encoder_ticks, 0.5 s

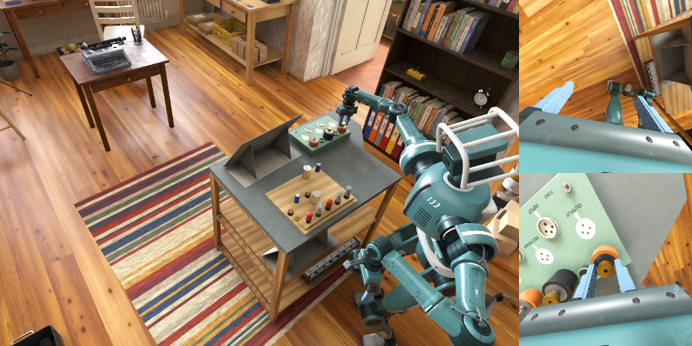R joints 10 92 -26 40 -76 81 -162, 237 -783 108, 0 0 -100, -94 -35 -1, 33. L joints 111 67 -101 123 -78 93 -124, 367 271 208, 0 0 -100, 0 -100 0, 110. Torso joints 356. Base. Camera 770 847 1282, -3 -71 -70, -100 -1 5
2163,3096,1749,2504,1186,2972,205,33,3314,2807,897,3448,1155,3105,633,110,356,0,0,2048

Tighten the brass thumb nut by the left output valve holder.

2150,3099,1755,2508,1190,2970,784,18,3314,2807,897,3447,1156,3105,633,110,356,0,0,2048
